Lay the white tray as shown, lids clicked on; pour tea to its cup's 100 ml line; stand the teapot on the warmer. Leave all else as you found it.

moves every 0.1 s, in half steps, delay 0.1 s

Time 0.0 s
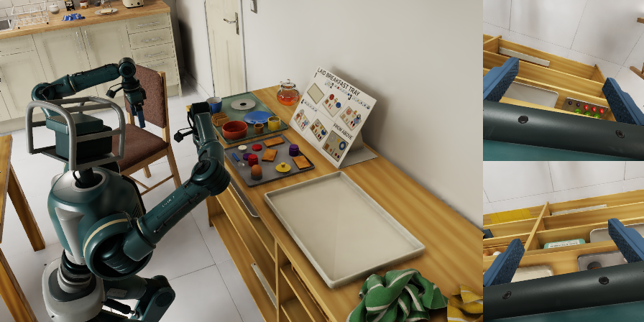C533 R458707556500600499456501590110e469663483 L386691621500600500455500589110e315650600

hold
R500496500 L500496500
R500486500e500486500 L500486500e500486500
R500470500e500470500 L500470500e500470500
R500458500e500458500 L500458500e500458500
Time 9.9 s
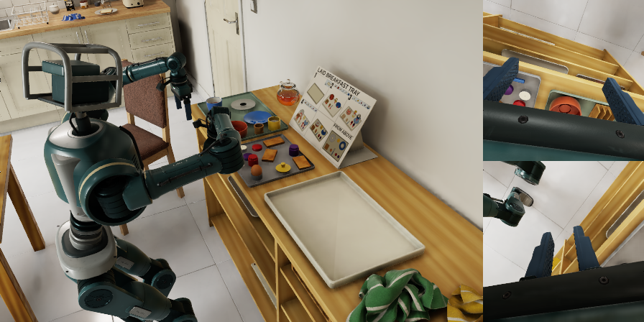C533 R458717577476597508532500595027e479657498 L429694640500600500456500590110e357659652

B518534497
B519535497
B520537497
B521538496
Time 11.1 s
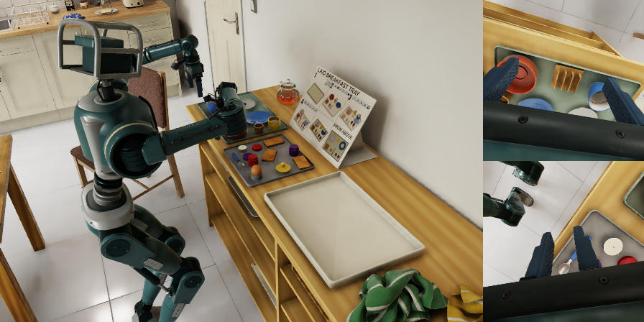C533 R463717630476597509535500594027e482657549 L436694693500600500459500591110e364659707

B519536497
B518535497
B518533497
B517530497
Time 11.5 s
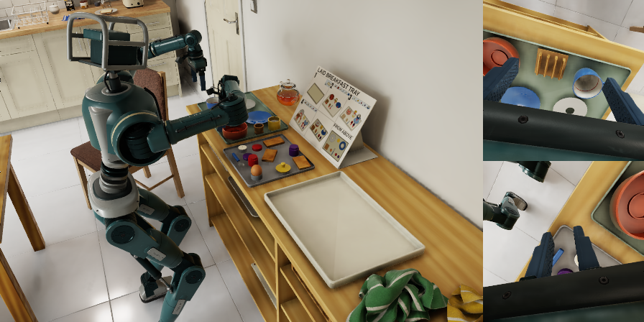C533 R464717646476597509536500593027e483657565 L438694710500600500460500592110e367659725

B515528497
B514525497
B512523498
B511520499
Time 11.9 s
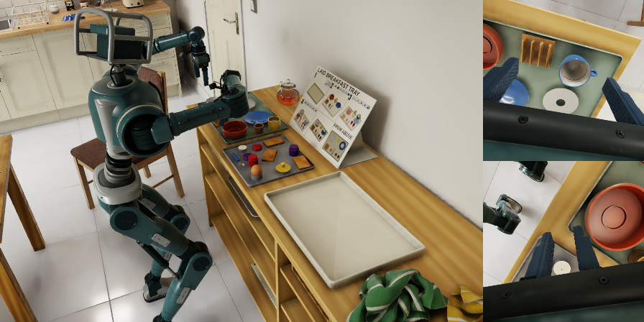C533 R466717659476597509537500593027e484657578 L440694723500600500460500592110e369659739

B509517499
B508514499
B506511499
B504508499
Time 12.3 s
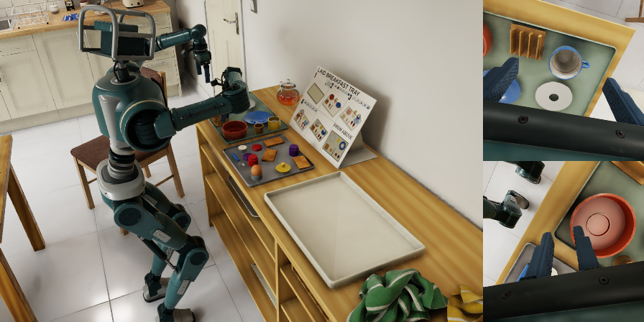C533 R467717666476597509537500593027e484657586 L441694730500600500461500592110e370659747

hold
hold
hold
R506524499
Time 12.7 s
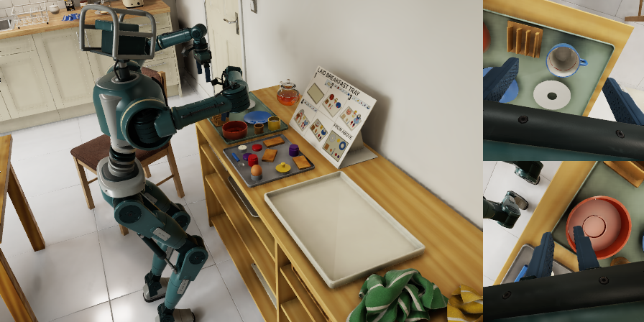C533 R467717668476597509537500593027e485657589 L441694732500600500461500592110e371659750

R514546497500502500500
R515554494
R513550495
R508544498502500500500
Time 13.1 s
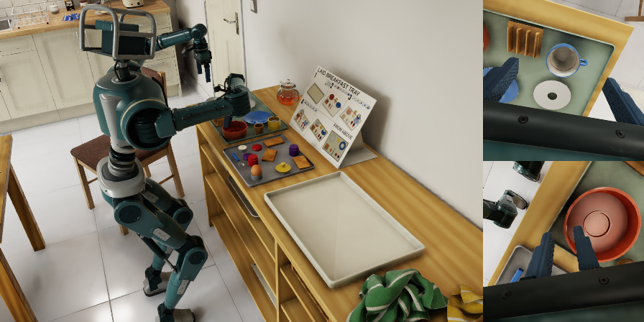C533 R469725667476597509538500592027e485661588 L441694732500600500461500592110e371659749

R502538500
R500538500
R500540500
R500536500
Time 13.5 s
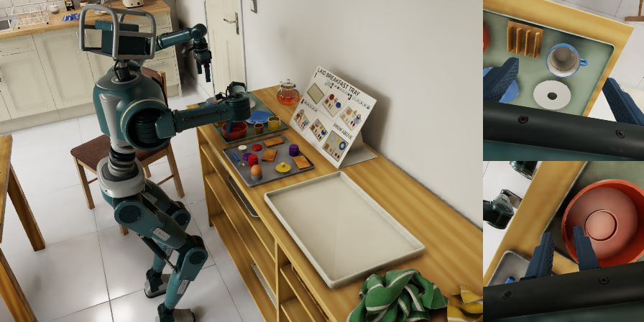C533 R470735667476597510538500593027e485666588 L441694732500600500461500592110e371659749

R500526500
R500514500
hold
hold
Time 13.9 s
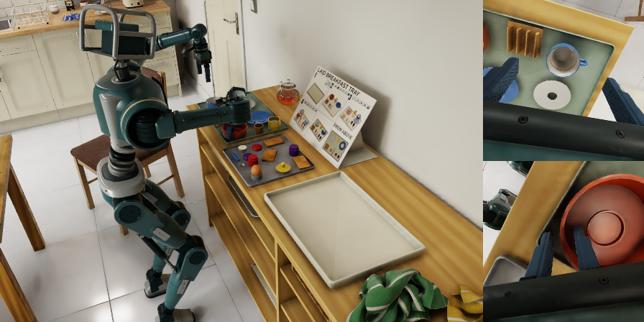C533 R470739667476597510538500593027e485669589 L441694732500600500461500592110e371659749

R500500500500500500473
hold
hold
hold
hold
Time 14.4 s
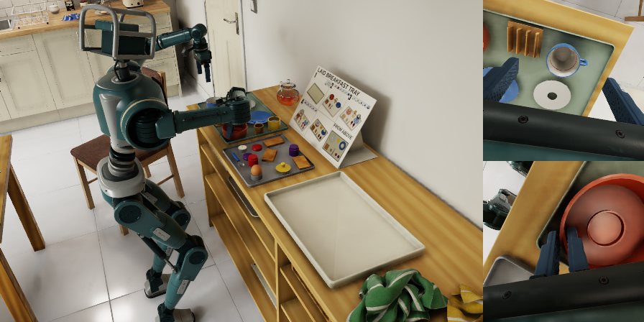C533 R470739667476597510538500593012e485669589 L441694732500600500461500592110e371659749

hold
hold
hold
R500484500
R502470493500504500500
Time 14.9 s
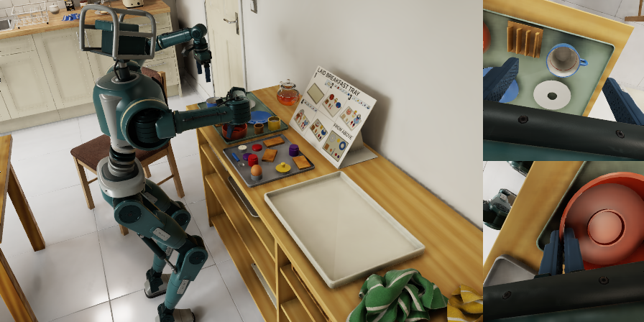C533 R470739667476597510538500593005e485669589 L441694732500600500461500592110e371659749

R513460464502524500500
R528458431502546500500
R542460413500556502500e512460392
R548464411500558502500
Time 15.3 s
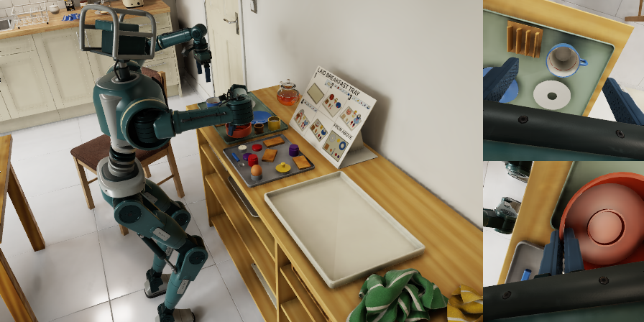C533 R474731657479597515558499582005e487664578 L441694732500600500461500592110e371659749

R554468412500556500500
R558472411500554500500
R564478411500554500500
R567482413500552500500
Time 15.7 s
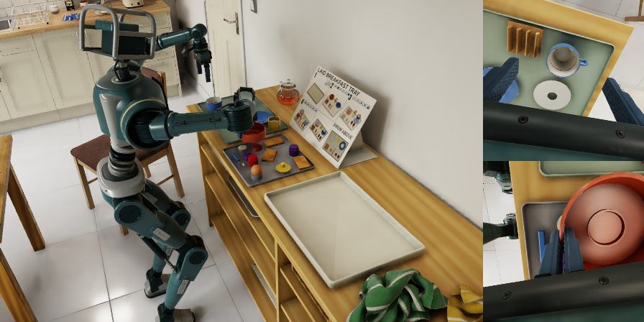C533 R486725638487597523586500551005e487658555 L441694732500600500461500592110e371659749

R569482414500550500500e473490418
R571486416500550500500e471492427
R576490419500548498500e471496435
R578494418500548498500
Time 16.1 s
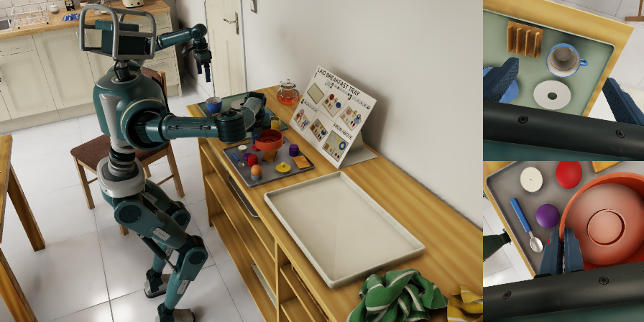C533 R499722622495596526598500520005e481656537 L441694732500600500461500592110e371659749

R581494420500546500500
R581496422500546500500
R582500423500546498500
R584502423500544498500
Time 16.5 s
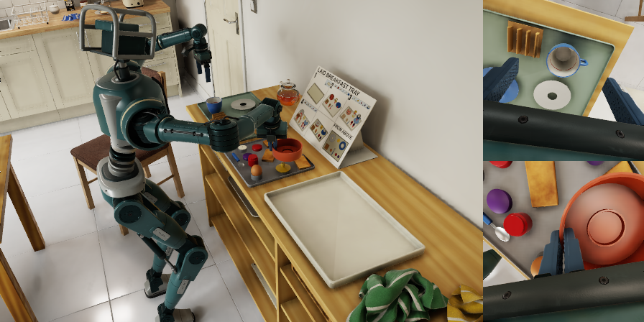C533 R518721603505596526598501481005e476658527 L441694732500600500461500592110e371659749

R586504424500544498500
R587504428500544498500e500498500
R587508430500542498500
R587508430500542498500
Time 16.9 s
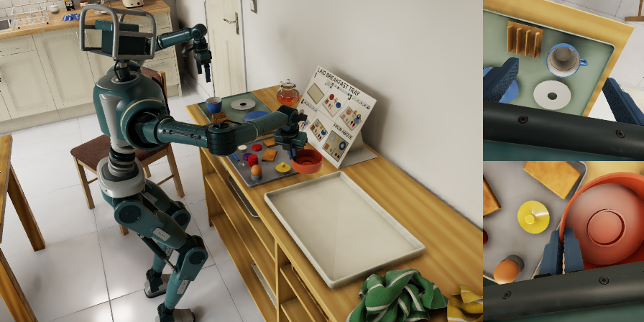C533 R536723587513597523587500450005e475659524 L441694732500600500461500592110e371659749

R588512432500542498500
R589514436500542498500
R575514446498536499500
R558510458498526499500
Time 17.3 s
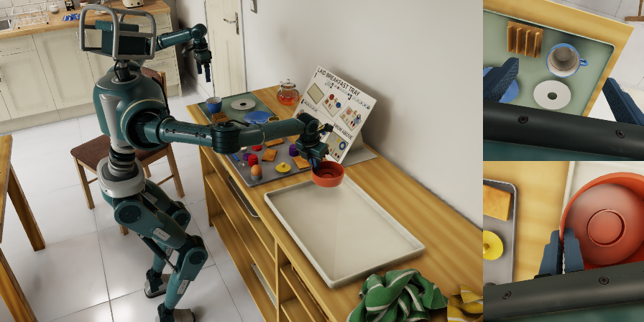C533 R553725574518597519570501428005e478661528 L441694732500600500461500592110e371659749

R532504479500514498500
R511500495
hold
hold
R500498500
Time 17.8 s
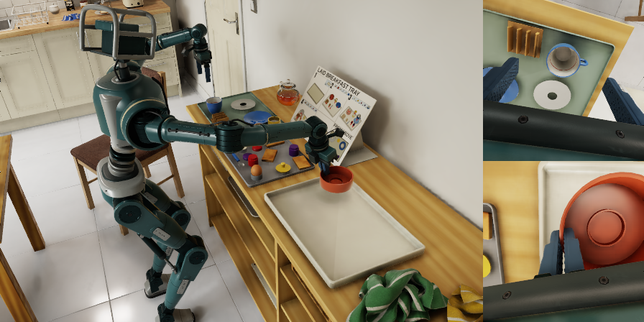C533 R561727568521597516560500420005e480663533 L441694732500600500461500592110e371659749

R500502498
R495518495
R491538490
R492546492
R497542497
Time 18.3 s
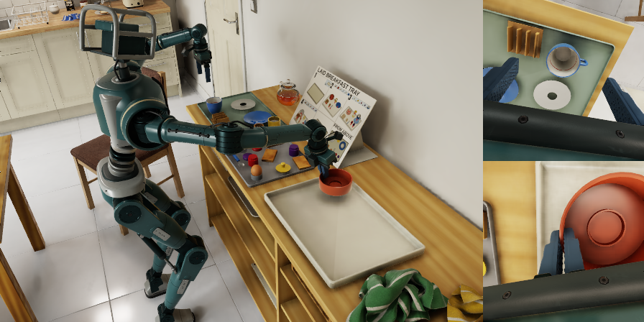C533 R560731568521597516560500420005e480664532 L441694732500600500461500592110e371659749

R500534500
R500524502500500500514
R500512500
hold
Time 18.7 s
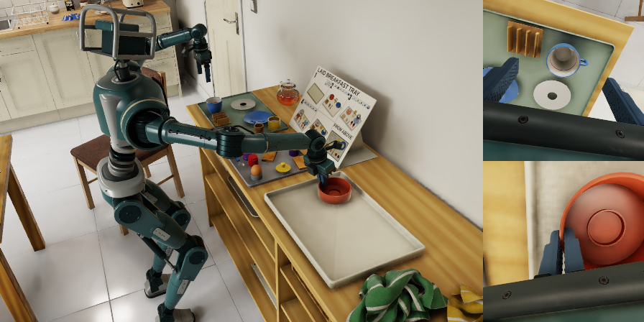C533 R559738567521597516560500420005e480667532 L441694732500600500461500592110e371659749

hold
hold
R500500500
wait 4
R500500502
hold
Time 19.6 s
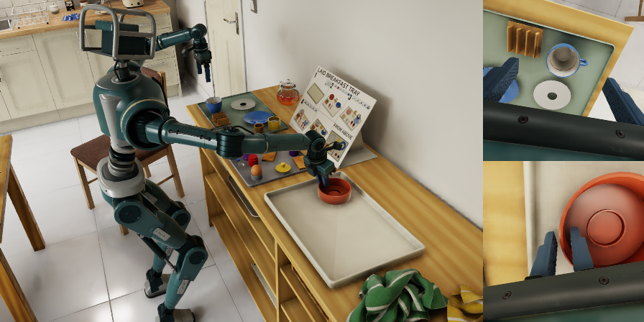C533 R559739567521597516560500420019e480668532 L441694732500600500461500592110e371659749

hold
hold
R500466500
R496438507500502500540e499468494
R478440545501512504540e496460499
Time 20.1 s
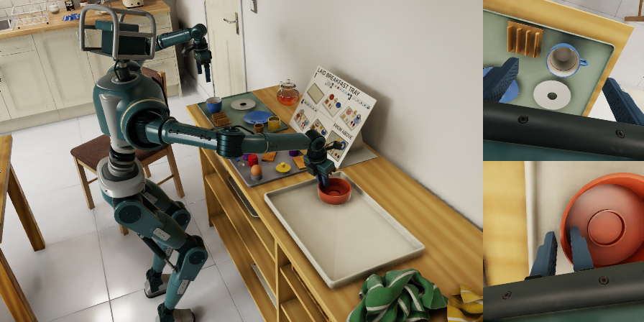C533 R560737567521597516560500420019e480667532 L441694732500600500461500592110e371659749

R456466586501524510540
R445482609501528512532
R446484613501528510500
R444486611501530510500
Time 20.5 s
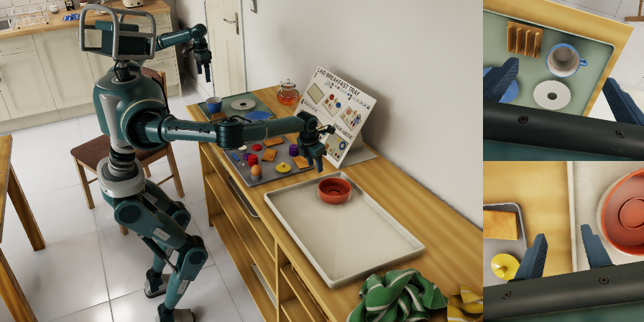C533 R552728582518597513548503413049e481660535 L441694732500600500461500592110e371659749

R444488613501530510500
R444490613501528510500e518478563
R444492613501528510500e516478570
R444494611501530510500
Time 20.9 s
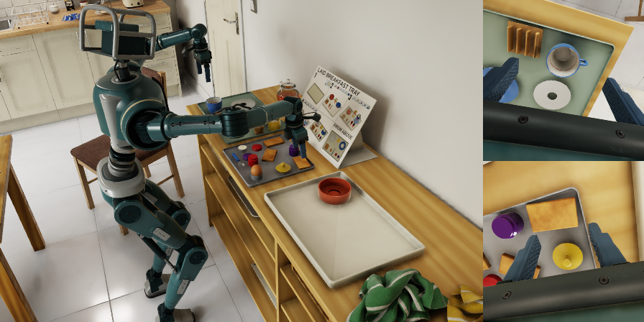C533 R542725603515598510531505405063e484655546 L441694732500600500461500592110e371659749

R444496611501530510500
R444498611500528508500
R444500613498528509500
R446500613498528509500
